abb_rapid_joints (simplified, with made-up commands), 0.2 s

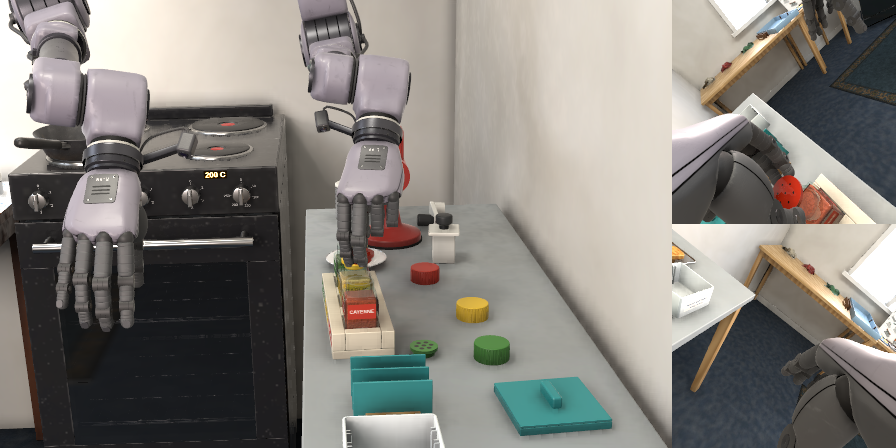R joints 33 -19 45 152 44 -161, 621 40 984, 0 0 -100, 100 0 0, 96, tips 15 -12 123, 26 105 124, 5 106 125, -16 106 122, -40 102 103. L joints -4 10 97 19 -58 -15, 458 302 973, -1 -1 -100, -97 23 0, 30, tips 15 -23 124, 22 -68 125, 5 -69 125, -12 -43 56, -28 -40 51. Torso joints 786. Base. Camera 1566 254 1352, -96 2 -30, 3 100 -2
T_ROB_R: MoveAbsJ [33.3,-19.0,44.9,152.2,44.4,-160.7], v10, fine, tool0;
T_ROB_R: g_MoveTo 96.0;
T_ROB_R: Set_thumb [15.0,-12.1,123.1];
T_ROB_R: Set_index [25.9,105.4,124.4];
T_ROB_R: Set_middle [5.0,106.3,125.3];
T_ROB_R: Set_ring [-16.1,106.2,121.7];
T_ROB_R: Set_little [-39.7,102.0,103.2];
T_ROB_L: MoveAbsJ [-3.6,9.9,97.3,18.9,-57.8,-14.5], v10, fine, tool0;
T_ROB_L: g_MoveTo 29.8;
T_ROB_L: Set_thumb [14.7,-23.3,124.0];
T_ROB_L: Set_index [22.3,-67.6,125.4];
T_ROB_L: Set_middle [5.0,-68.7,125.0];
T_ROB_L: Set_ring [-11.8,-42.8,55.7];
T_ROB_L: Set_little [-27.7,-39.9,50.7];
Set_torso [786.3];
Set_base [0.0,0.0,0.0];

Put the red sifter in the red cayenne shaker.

T_ROB_R: MoveAbsJ [33.3,-19.0,44.9,152.3,44.4,-160.8], v10, fine, tool0;
T_ROB_L: MoveAbsJ [-3.2,9.3,94.3,19.0,-55.3,-15.7], v80, fine, tool0;
T_ROB_L: g_MoveTo 14.8;
T_ROB_L: Set_thumb [15.7,-33.3,122.0];
T_ROB_L: Set_index [22.3,-63.3,124.5];
T_ROB_L: Set_middle [5.0,-64.3,123.5];
T_ROB_L: Set_ring [-11.6,-42.7,55.7];
T_ROB_L: Set_little [-27.4,-39.8,51.0];
